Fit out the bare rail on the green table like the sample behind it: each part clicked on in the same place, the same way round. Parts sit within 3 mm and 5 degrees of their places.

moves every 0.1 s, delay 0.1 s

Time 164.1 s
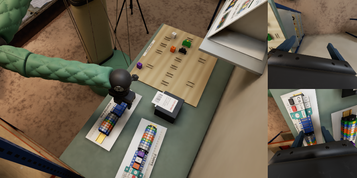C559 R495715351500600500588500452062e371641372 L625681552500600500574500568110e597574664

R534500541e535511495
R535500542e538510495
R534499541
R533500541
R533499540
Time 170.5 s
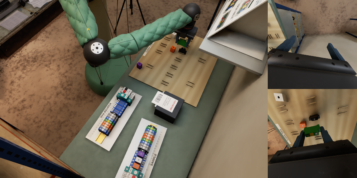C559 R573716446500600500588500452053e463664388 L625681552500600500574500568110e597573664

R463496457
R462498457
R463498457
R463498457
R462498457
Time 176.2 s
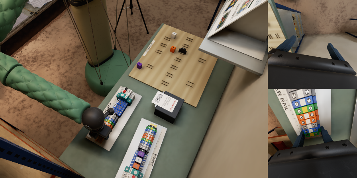C559 R467734317500600500588500452061e360642376 L625681552500600500574500568110e597573664

hold
R499496501
R500484502
R503469504
R509458511
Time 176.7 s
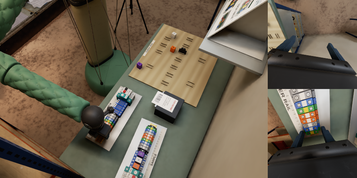C559 R467730318500600500588500452060e359641376 L625681552500600500574500568110e597573664

R516456520
R523467529
R531478536e517499493
R535491541
R536498541
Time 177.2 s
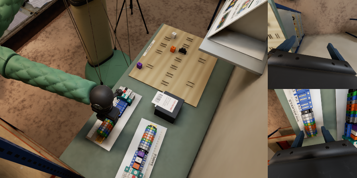C559 R481713334500600500588500452060e362636374 L625681552500600500574500568110e597574664

R534502541
R535502542
R533501541
R535501542
R535501541
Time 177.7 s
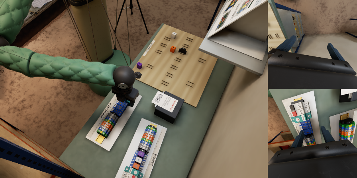C559 R498714354500600500588500452060e372641372 L625681552500600500574500568110e597573664

R535501541e536511495
R534501541
R535501542
R533502541
R533501541
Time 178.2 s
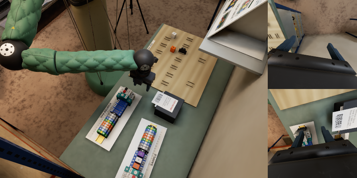C559 R519716378500600500588500452060e393649370 L626681552499600500574500568110e597573664

R534501541
R534501541
R534501540
R534501541
R535501542
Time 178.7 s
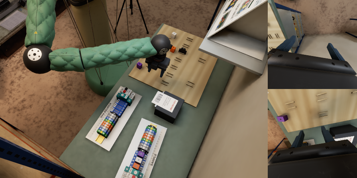C559 R536717398500600500588500452060e410654371 L625681552500600500574500568110e597573664

R534501541500501500503
R534501541
R534501541
R534501541
R534501541
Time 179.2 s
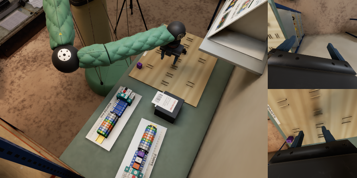C559 R555718420499600500588500452063e434661376 L625681552500600500574500568110e597573664

R534500542
R534501541500500499500
R533503540
R530505536
R524507530
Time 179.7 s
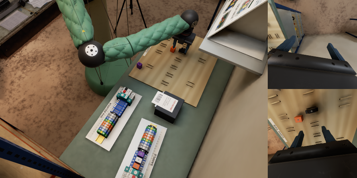C559 R574720442500600500588500452063e458665386 L626681552499600500574500568110e597573664

R517510522
R508507510
hold
hold
R498498500
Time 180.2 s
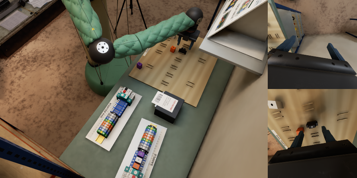C559 R580723450500600500588500452063e467667392 L625681552500600500574500568110e597573664

hold
hold
R499507500500500500497
R499516500
R498521500
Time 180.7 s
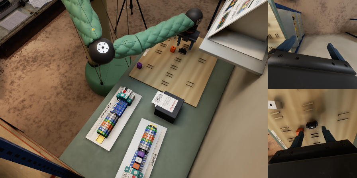C559 R581726450500600500588500452061e467668393 L625681552500600500574500568110e597573664

R498520500
R498517500
R499512500
R499506500
hold
